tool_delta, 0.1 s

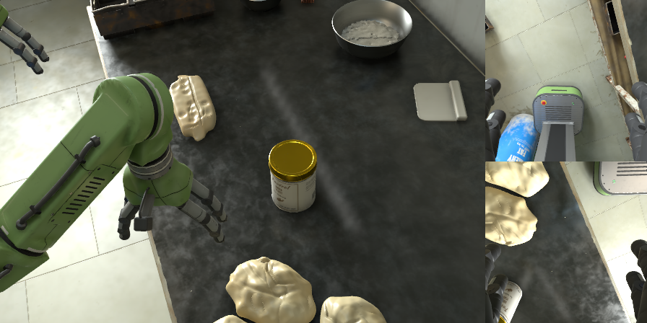R -168 685 447, 0 100 0, -100 0 9, 126, tips 18 -74 147, 18 74 147, -18 74 147, -18 -74 147. L -528 645 819, 0 100 0, 100 0 -9, 126, tips 18 74 147, 18 -74 147, -18 -74 147, -18 74 147. Camera 872, -7 77 63, 100 9 0

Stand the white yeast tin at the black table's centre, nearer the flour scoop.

R500500500
